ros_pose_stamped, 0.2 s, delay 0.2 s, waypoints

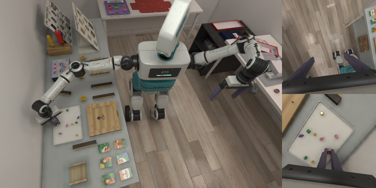R 315 -738 36, 0 0 -100, 62 -79 0, 15. L 379 276 425, 0 0 -100, 0 -100 0, 128. Base. Camera 748 -304 1121, -50 15 -85, 11 99 10
right_pose: {position: {x: 0.3146, y: -0.7384, z: 0.0364}, orientation: {x: 0.945, y: 0.326, z: 0.002, w: 0.002}}
right_gripper: {position: 0.0154}
left_pose: {position: {x: 0.3787, y: 0.2755, z: 0.4250}, orientation: {x: -1.000, y: 0.001, z: 0.000, w: 0.000}}
left_gripper: {position: 0.1280}
base: {forward: 0.0000, left: 0.0000, turn_left: 0.000}

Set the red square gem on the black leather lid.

right_pose: {position: {x: 0.2550, y: -0.7315, z: 0.0864}, orientation: {x: 0.961, y: 0.277, z: -0.002, w: 0.001}}
right_gripper: {position: 0.0124}
left_pose: {position: {x: 0.3784, y: 0.2751, z: 0.4245}, orientation: {x: -1.000, y: 0.001, z: 0.000, w: 0.000}}
base: {forward: -0.0003, left: 0.0000, turn_left: 0.000}
